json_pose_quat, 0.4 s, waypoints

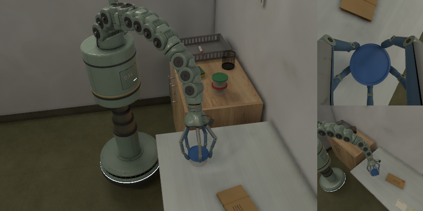R 708 -183 849, 30 -32 -90, -89 -43 -14, 82, tips 0 -48 191, 48 -15 191, 27 38 191, -28 38 191, -45 -15 191. Camera 1187 -893 1797, -55 57 -62, 76 64 -8
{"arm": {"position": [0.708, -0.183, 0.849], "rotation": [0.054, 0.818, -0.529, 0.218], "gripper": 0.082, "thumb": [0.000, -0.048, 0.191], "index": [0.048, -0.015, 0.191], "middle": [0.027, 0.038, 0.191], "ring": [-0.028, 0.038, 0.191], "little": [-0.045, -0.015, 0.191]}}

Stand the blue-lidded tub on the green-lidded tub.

{"arm": {"position": [0.657, -0.053, 0.902], "rotation": [0.021, 0.894, -0.389, 0.221], "gripper": 0.067, "thumb": [0.000, -0.036, 0.189], "index": [0.030, -0.010, 0.189], "middle": [0.019, 0.024, 0.189], "ring": [-0.018, 0.025, 0.188], "little": [-0.028, -0.009, 0.189]}}
